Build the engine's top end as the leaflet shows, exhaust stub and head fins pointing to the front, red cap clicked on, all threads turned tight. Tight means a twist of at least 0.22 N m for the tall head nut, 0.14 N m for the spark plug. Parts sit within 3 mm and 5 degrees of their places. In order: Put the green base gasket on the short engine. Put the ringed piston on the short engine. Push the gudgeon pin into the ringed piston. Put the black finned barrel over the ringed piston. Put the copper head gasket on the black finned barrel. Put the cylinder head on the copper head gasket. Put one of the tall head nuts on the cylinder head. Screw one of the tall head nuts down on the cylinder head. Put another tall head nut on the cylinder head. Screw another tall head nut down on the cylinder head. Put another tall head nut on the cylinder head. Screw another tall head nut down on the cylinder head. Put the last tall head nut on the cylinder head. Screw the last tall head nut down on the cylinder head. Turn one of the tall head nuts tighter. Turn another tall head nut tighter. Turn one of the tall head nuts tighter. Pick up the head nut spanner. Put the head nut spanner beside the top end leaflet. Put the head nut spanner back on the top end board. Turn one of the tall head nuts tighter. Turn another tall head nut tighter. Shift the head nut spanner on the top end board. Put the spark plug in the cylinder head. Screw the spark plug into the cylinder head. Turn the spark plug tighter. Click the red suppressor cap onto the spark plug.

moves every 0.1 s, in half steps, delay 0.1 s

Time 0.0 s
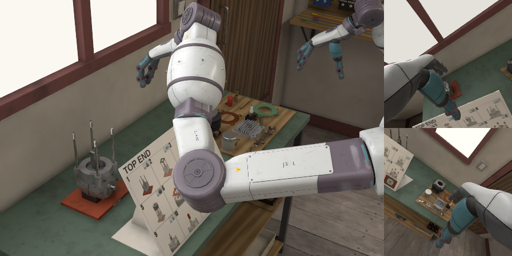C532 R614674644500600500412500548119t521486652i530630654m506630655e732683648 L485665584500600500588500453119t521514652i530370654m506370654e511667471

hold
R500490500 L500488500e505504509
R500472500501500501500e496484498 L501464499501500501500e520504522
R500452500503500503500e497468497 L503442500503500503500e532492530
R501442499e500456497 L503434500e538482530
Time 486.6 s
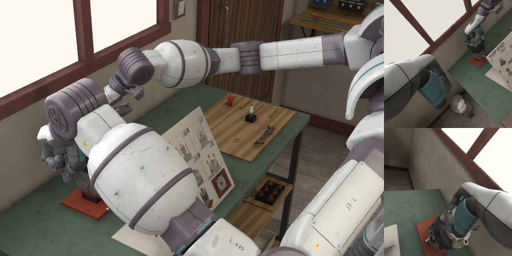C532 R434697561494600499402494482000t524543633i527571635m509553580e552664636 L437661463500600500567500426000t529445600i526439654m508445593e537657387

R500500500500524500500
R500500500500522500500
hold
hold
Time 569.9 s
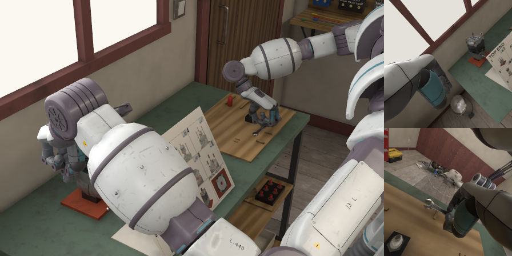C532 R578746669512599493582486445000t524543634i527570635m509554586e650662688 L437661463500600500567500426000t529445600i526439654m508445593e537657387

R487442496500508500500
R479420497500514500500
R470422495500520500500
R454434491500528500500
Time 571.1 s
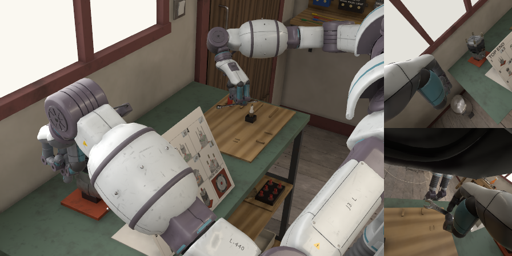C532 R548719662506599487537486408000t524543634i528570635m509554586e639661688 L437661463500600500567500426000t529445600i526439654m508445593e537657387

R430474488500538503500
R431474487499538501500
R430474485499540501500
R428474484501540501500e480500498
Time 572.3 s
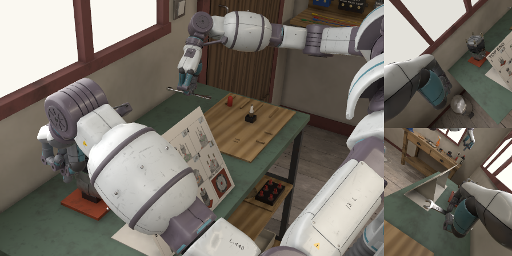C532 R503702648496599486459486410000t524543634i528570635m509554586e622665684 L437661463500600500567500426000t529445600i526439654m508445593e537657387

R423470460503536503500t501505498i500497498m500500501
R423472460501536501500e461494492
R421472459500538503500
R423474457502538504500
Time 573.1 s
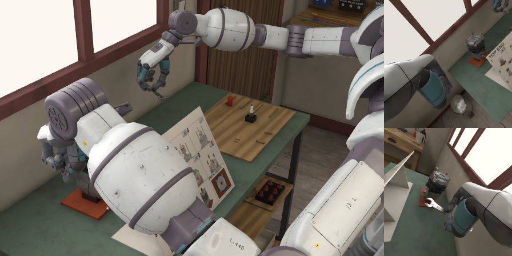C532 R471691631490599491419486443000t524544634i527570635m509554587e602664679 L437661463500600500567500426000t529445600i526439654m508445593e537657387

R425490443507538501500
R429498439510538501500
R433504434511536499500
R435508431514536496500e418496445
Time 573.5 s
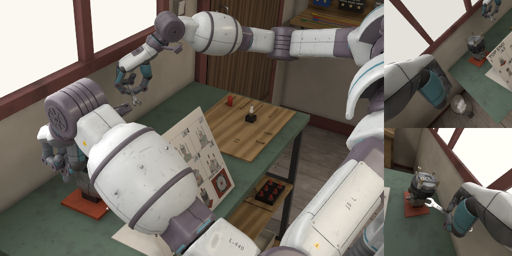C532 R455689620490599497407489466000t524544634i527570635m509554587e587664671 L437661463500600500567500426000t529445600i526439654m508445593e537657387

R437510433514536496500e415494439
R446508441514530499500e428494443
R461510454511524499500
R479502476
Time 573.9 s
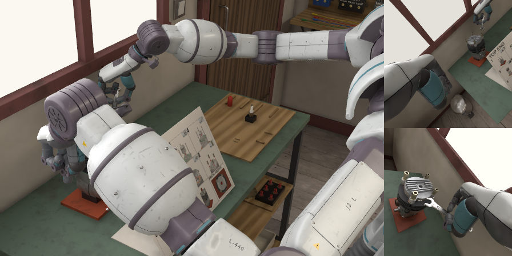C532 R443691607494600507401494489000t525544634i527570635m509554587e571663659 L437661463500600500567500426000t529445600i526439654m508445593e537657387

R494502492504504501500
hold
hold
hold
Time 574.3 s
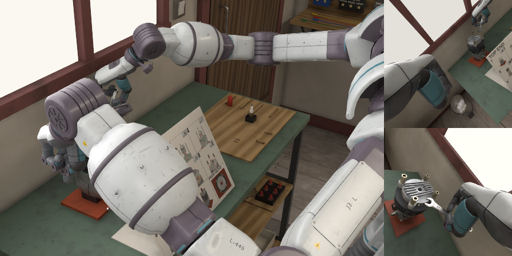C532 R440691604494599510400494495000t525544634i527570635m509554587e567663655 L437661463500600500567500426000t529445600i526439654m508445593e537657387

hold
hold
hold
R504504493499498499500
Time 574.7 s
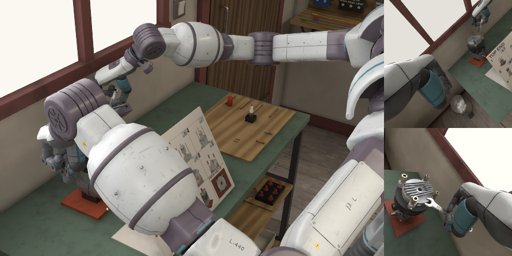C532 R440691604494599511400494495000t525544634i527570635m509554587e567663655 L437661463500600500567500426000t529445600i526439654m508445593e537657387

R506510484497496497500
R506514478497494497500
R506512478497494497500
hold
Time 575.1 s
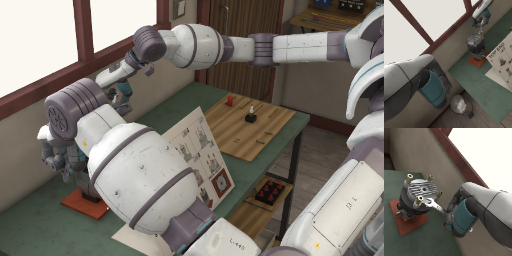C532 R441693601495599509400496492000t525544634i527570635m509554587e567664655 L437661463500600500567500426000t529445600i526439654m508445593e537657387

R501500496499498499500
hold
hold
hold
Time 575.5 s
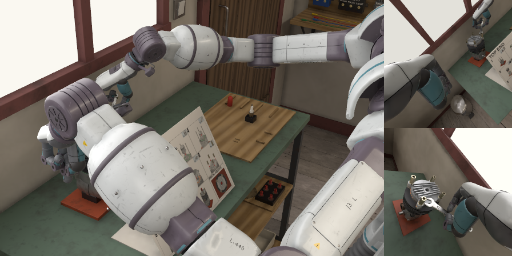C532 R441694600496600508401496490000t525544634i527570635m509554587e567664654 L437661463500600500567500426000t529445600i526439654m508445593e537657387

hold
R501500499
R504500498
R504500498
R503500497
hold
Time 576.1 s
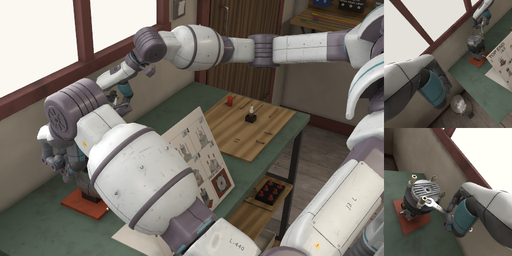C532 R442694599496600508401496490000t525544634i527570635m509554587e567665654 L437661463500600500567500426000t529445600i526439654m508445593e537657387

R500500497
R500500497
hold
R500498497
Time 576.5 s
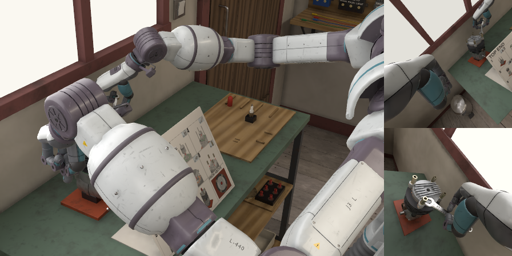C532 R442694599496600508401496490000t525544634i527570635m509554587e567665654 L437661463500600500567500426000t529445600i526439654m508445593e537657387

R501498496
hold
hold
R501500499
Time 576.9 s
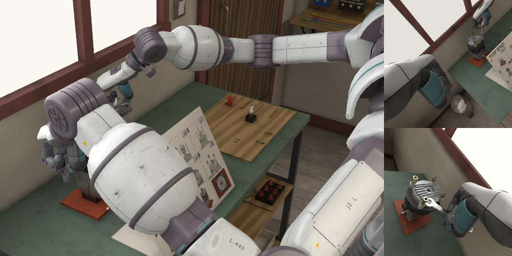C532 R442694598496600508401497491000t524544633i527570635m509554587e567665654 L437661463500600500567500426000t529445600i526439654m508445593e537657387

hold
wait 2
R500500497
R501500496
hold
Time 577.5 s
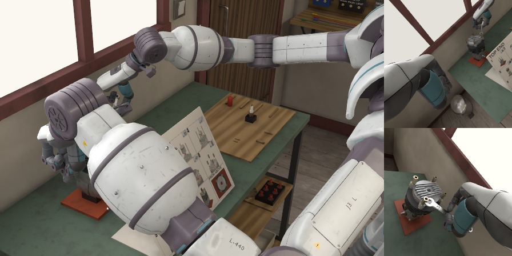C532 R442694598496600508401497491000t524544633i527570635m509554587e567665654 L437661463500600500567500426000t529445600i526439654m508445593e537657387

R501498496
R501498496
R501500496
R501500496
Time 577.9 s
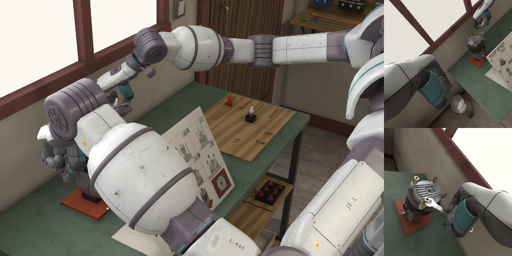C532 R443694597496600508401497490000t524544633i527570635m509554587e567665654 L437661463500600500567500426000t529445600i526439654m508445593e537657387

R501500496
R501498496
hold
R500500500
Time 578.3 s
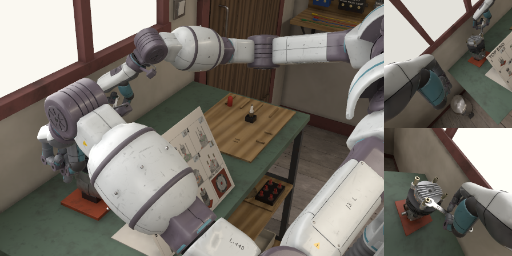C532 R443694597496600508401497491000t524544633i527570635m509554587e567665654 L437661463500600500567500426000t529445600i526439654m508445593e537657387

hold
hold
hold
hold
hold
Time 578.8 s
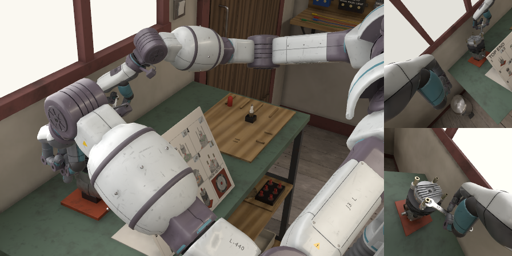C532 R442694597496600508401497490000t524545633i527571635m509554587e566665654 L437661463500600500567500426000t529445600i526439654m508445593e537657387

R501498499
R500498497
hold
R501498496
R501498493
R502498491
R502498491
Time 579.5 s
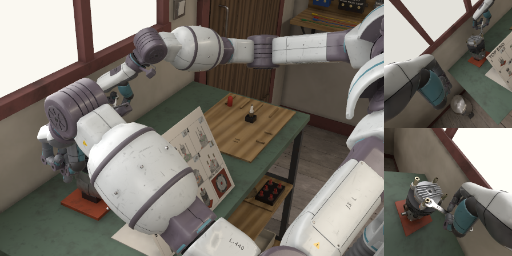C532 R442694597496600508401497490000t524545633i527571636m509554587e566665653 L437661463500600500567500426000t529445600i526439654m508445593e537657387

R502498491
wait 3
R501500496
R501500499
R500500503
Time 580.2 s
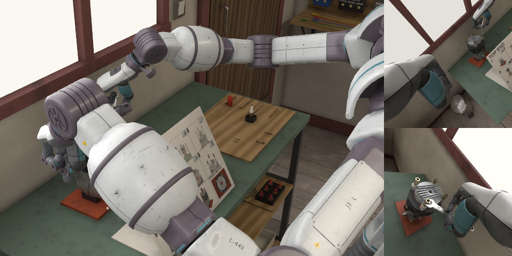C532 R442694596496600508401497490000t522545633i527571636m509554587e566665653 L437661463500600500567500426000t529445600i526439654m508445593e537657387

R499498504
R497498506
R498498509
R498498509
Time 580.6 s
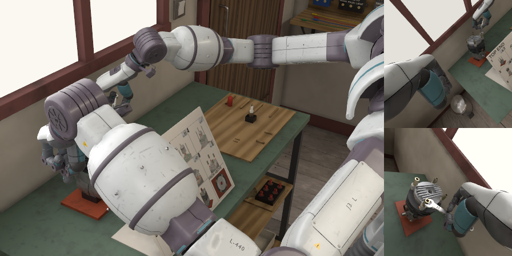C532 R442693597496600508401497490000t524544633i527570635m509554587e566665653 L437661462500600500567500426000t529445600i526439654m508445593e537657387

R496496510
R499494507
R499496504
hold
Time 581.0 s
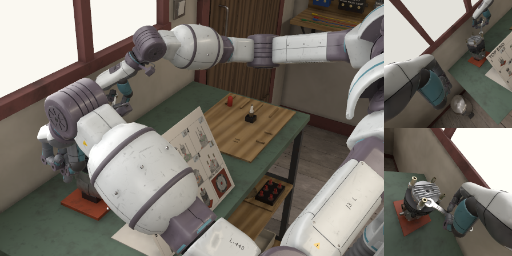C532 R442693599496600508401497490000t525544633i527570635m509554587e566664654 L437661463499600500567500426000t529445600i526439654m508445593e537657387

hold
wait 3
R500498500
R500496500
R501494501
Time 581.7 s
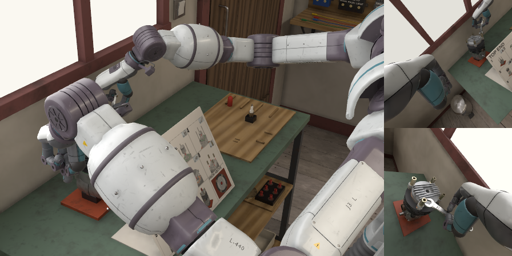C532 R442693599496600508401496490000t525544633i527570635m509554587e566664654 L437661463500600500567500426000t529445600i526439654m508445593e537657387

hold
R501498499
R503500497
R501500496
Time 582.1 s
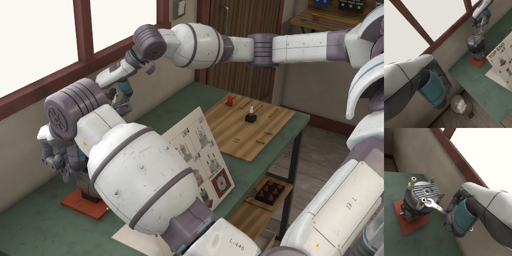C532 R442692599496600508401496490000t525544633i527570635m509554587e566664654 L437661463500600500567500426000t529445600i526439654m508445593e537657387

R500500497
R501500496
R501500496
R503500494
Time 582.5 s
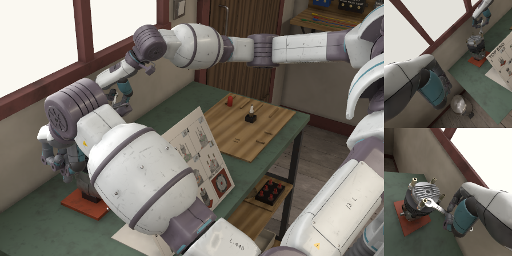C532 R442692598496600508401496490000t525544633i527570635m509554587e566664654 L437661463500600500567500426000t529445600i526439654m508445593e537657387

R503500494
R503500494
R503500494
R502500491
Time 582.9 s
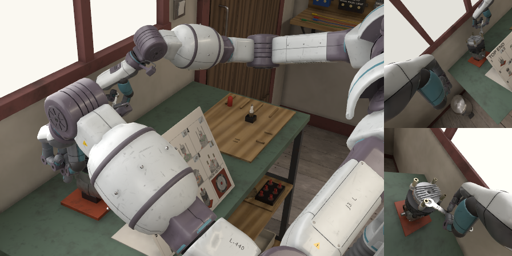C532 R442692597496600508401496491000t524544633i527570635m509554587e566665654 L437661463500600500567500426000t529445600i526439654m508445593e537657387

R500500500
hold
hold
hold
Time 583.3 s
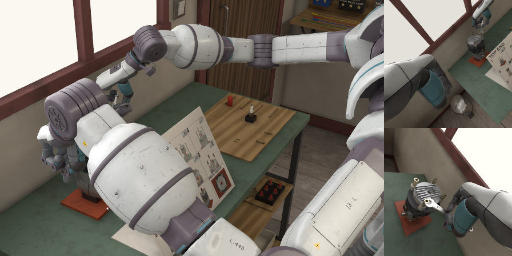C532 R442692597496600508401497490000t524544633i527570635m509554587e566665654 L437661463500600500567500426000t529445600i526439654m508445593e537657387

hold
hold
R506498500500508500500
R510498498500514500500
R508500500500512500500
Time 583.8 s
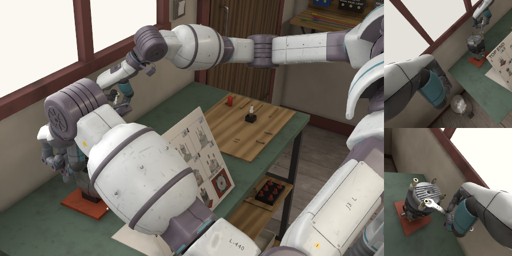C532 R443692597496600508400497492000t524544633i527571635m509554587e566665654 L437661463500600500567500426000t529445600i526439654m508445593e537657387

R504500498
hold
hold
R507500498500506500500
R510500498500510500500
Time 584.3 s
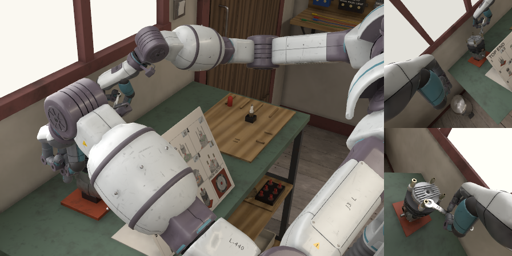C532 R443692597496600508400496497000t524545633i527571635m509554587e566665653 L437661463500600500567500426000t529445600i526439654m508445593e537657387

R510500498500508500500
hold
hold
hold
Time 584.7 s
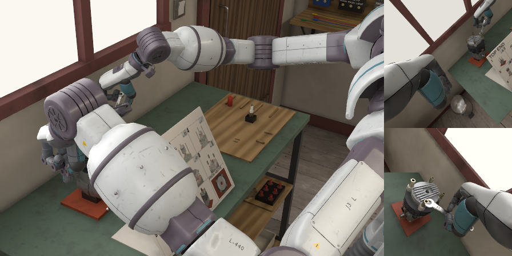C532 R445692597497600508400496503000t524545633i527571635m509554587e566666653 L437661463500600500567500426000t529445600i526439654m508445593e537657387

R499500499500496500500
R494500500500492500500
hold
R500498500500496500500
hold
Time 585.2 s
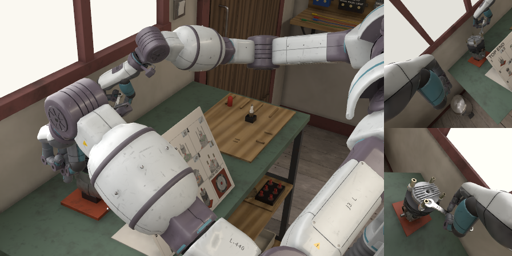C532 R444692597496600508400496499000t524545633i527571635m509554587e566665653 L437661463500600500567500426000t529445600i526439654m508445593e537657387

R500500500
hold
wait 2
R499500501
R499500504
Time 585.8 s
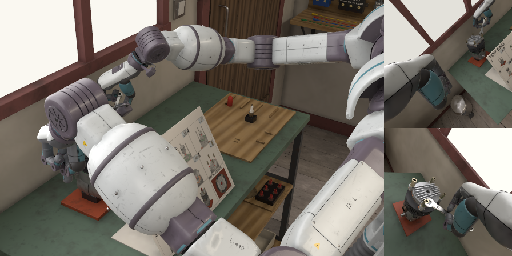C532 R444692597496600508400496498000t524545633i527571635m509554587e566665653 L437661463500600500567500426000t529445600i526439654m508445593e537657387

R499498507
R499498507
R498498509
R498498509
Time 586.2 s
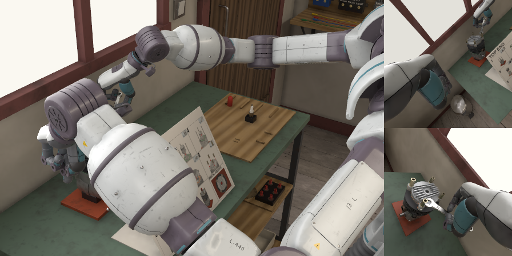C532 R444692598496600508400496498000t525544633i527570635m509554587e567665654 L437661463500600500567500426000t529445600i526439654m508445593e537657387

R498498509
R497498506
hold
hold
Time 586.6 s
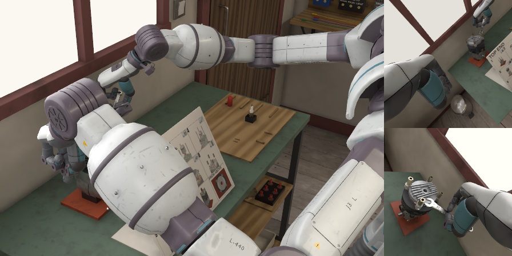C532 R443692600496600508400497498000t525544633i527570635m509554587e567665654 L437661463500600500567500426000t529445600i526439654m508445593e537657387

hold
R499488501501498501500
R495478503504494501500
R482474500504492501500
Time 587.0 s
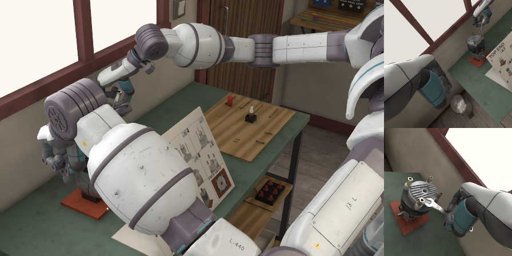C532 R443690600496600509400496497000t525544633i527570635m509554587e567665654 L437661463500600500567500426000t529445600i526439654m508445593e537657387

R469482496504494501500
R457492491503494503500
R450496487503494503500
R447498484t500505498i501495498m500500498
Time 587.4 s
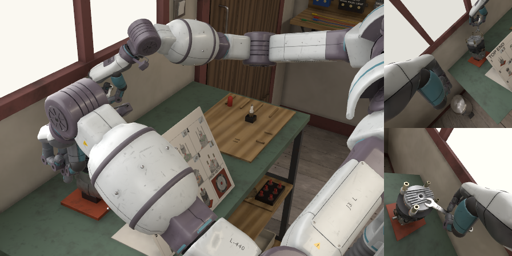C532 R436687599494599511400495492000t525544633i527570635m509554587e562662651 L437661463500600500567500426000t529445600i526439654m508445593e537657387

R447498487501496501500e464480468
R447498487503494503500t500506497i501494497m500500497
R447496487503494503500t500507497i501493497
R448498486503496503500
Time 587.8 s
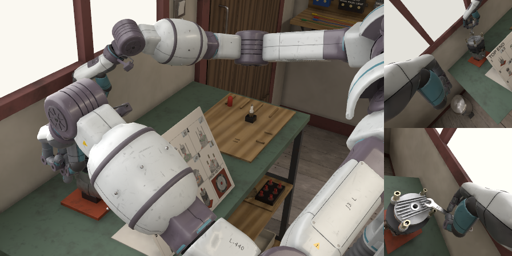C532 R424686596493599513401495488000t525544634i527570635m509555585e555658644 L437661463500600500567500426000t529445600i526439654m508445593e537657387

R450498487503496503500t501508496i502492496m500500498
R457502488503496503500t501509495i502491495
R468510490
R484518494501498501500t500510495m500501498
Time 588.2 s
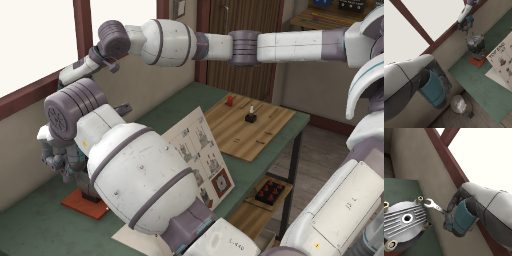C532 R415687594493599514401495485000t525544634i528569636m509555583e548655635 L437661463500600500567500426000t529445600i526439654m508445593e537657387

R494518495t500507497i501494497m500501499
R501514499t500505498i500496498m500500501
Rm500499503
hold
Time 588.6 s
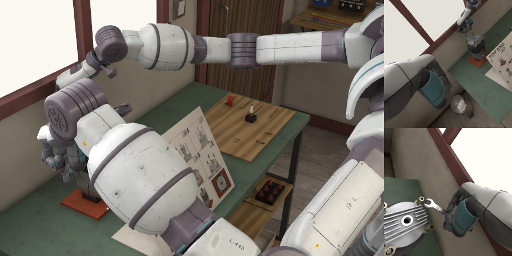C532 R413690593492599514401494484000t525544634i527569636m509555582e547656633 L437661463500600500567500426000t529445600i526439654m508445593e537657387

Rm500500503
hold
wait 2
R503500497500504500500
R504500496500508500500
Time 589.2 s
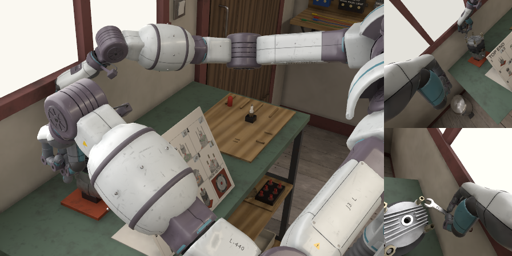C532 R413690593492599514401494484000t525544634i527569636m509555586e547657633 L437661463500600500567500426000t529445600i526439654m508445593e537657387

R505500494500510500500
R507500495500510500500
hold
hold
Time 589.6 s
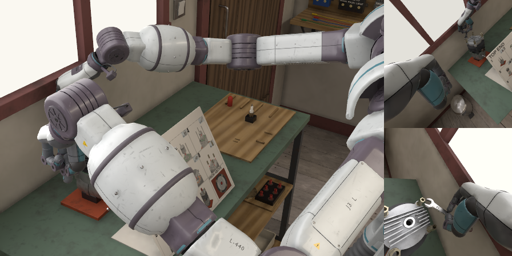C532 R414690592493599514401494490000t525544634i527569636m509555586e547657633 L437661463500600500567500426000t529445600i526439654m508445593e537657387

R500500500501500499500
hold
hold
hold
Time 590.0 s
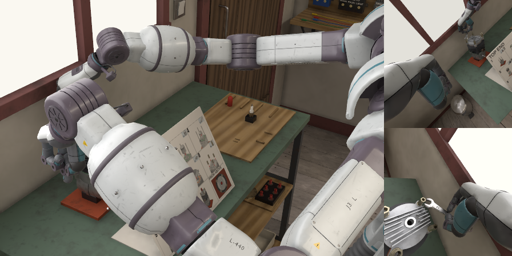C532 R415690592494599515400495492000t525544634i527569636m509555586e547657633 L437661463500600500567500426000t529445600i526439654m508445593e537657387

hold
R501500499
R501500496
hold
R501500496
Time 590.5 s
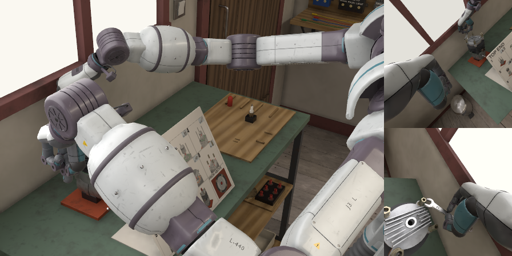C532 R415691592494599515400495492000t525544634i527569636m509555586e547657633 L437661463500600500567500426000t529445600i526439654m508445593e537657387

R501500496
R501502496
R501500496
R501500496
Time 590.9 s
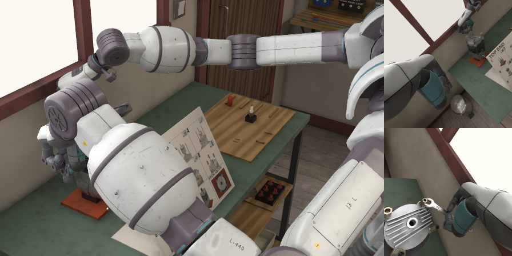C532 R415691591494599515400495492000t525544634i527569636m509555586e547657632 L437661463500600500567500426000t529445600i526439654m508445593e537657387

R503500494
R503502494
R501502493
R501500493
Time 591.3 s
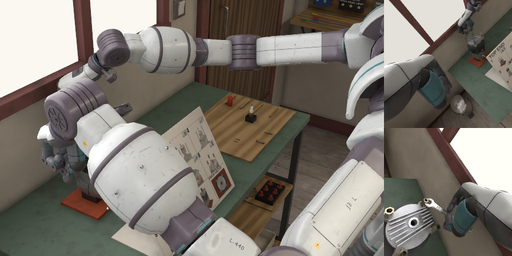C532 R415691590494599515400495492000t524544634i527570636m509555586e547658632 L437661463500600500567500426000t529445600i526439654m508445593e537657387

R500500500t501506497i501495497
hold
Rt501507496i501493496m500500499
R500498500
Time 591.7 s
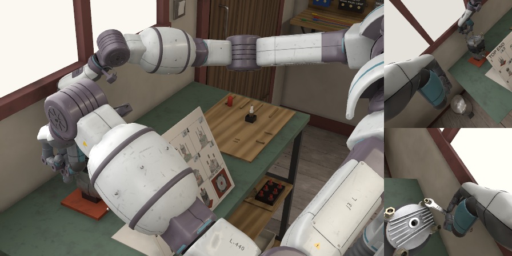C532 R415691590494599515400495492000t524545634i527570636m509555586e547658632 L437661463500600500567500426000t529445600i526439654m508445593e537657387

Rt501508496i502492496m500500498
hold
Rt501510495i502491495m500500498
hold
R501500499t501511495i501490495m500500498
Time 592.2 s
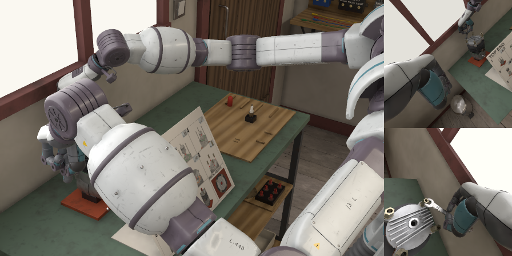C532 R415691590494599515400495492000t524545634i528570636m509555583e547658632 L437661463500600500567500426000t529445600i526439654m508445593e537657387

R503500497
Rt501512494i502489494m500501497
hold
hold
R504500498500506500500
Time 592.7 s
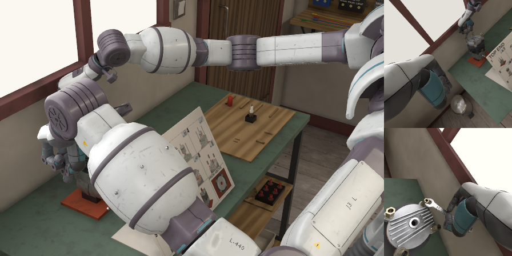C532 R416691590494599515400495492000t524545634i527570636m509555581e547658632 L437661463500600500567500426000t529445600i526439654m508445593e537657387

R508500497500512500500
R507500498501510501500
hold
hold
